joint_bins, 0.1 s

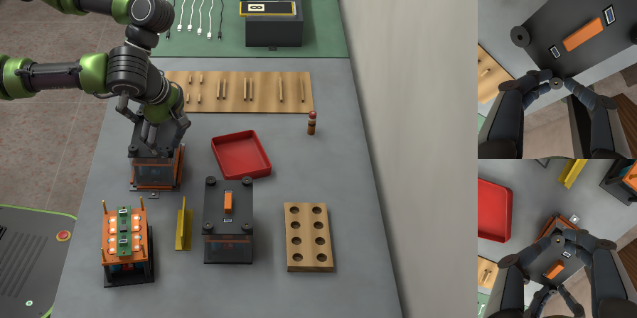R joints -4 23 76 29 -71 130, 648 -129 120, -1 -1 -100, -63 -78 1, 19, tips 0 -19 145, 12 17 146, -12 17 146. L joints -20 25 71 40 -100 88, 555 -27 118, 0 1 -100, -48 -88 -1, 19, tips 0 19 144, 12 -16 146, -12 -17 145. Torso joints 783. Base. Camera 983 -1060 1004, -14 71 -69, 98 19 0

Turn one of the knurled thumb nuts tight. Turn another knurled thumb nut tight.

129 138 112 133 104 90 45 128 128 128 128 129 128 128 128 128 126 120 139 116 152 166 41 128 128 128 128 128 128 128 128 128 128 128 128 128
